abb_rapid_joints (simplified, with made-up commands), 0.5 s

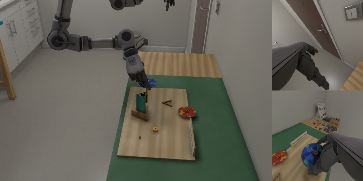R joints -24 5 114 -35 -75 107, 319 -395 217, 37 1 -93, -3 -100 -2, 59, tips 15 -2 125, 25 99 126, 5 45 63, -12 43 56, -28 40 51. L joints 26 8 83 -25 -85 57, 584 423 337, 7 2 -100, -48 -87 -5, 96, tips 15 12 123, 26 -105 124, 5 -106 125, -16 -106 122, -40 -102 103. Torso joints 711. Base. Camera 177 -1472 862, 8 84 -54, 100 -9 0
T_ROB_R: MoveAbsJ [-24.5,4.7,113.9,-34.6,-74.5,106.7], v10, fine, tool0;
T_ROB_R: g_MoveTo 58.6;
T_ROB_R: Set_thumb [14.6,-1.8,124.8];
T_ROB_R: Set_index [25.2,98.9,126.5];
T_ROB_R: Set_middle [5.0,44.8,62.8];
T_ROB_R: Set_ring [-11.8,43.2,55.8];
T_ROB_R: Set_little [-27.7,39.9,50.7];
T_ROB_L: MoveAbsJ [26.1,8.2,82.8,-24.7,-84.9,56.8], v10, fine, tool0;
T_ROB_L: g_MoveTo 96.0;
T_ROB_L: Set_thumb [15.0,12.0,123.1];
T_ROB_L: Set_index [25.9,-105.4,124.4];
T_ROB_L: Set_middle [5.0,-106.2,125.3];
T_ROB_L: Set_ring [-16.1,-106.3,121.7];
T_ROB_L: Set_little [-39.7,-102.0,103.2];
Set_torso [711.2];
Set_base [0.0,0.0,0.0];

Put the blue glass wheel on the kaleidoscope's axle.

T_ROB_R: MoveAbsJ [-24.4,4.1,113.5,-34.6,-73.6,106.5], v20, fine, tool0;
T_ROB_R: g_MoveTo 43.1;
T_ROB_R: Set_thumb [15.7,8.1,125.9];
T_ROB_R: Set_index [24.2,88.8,128.5];
T_ROB_R: Set_middle [5.0,44.4,62.9];
T_ROB_R: Set_ring [-11.7,43.3,55.8];
T_ROB_R: Set_little [-27.4,39.6,51.1];
Set_base [0.0,-0.1,0.0];
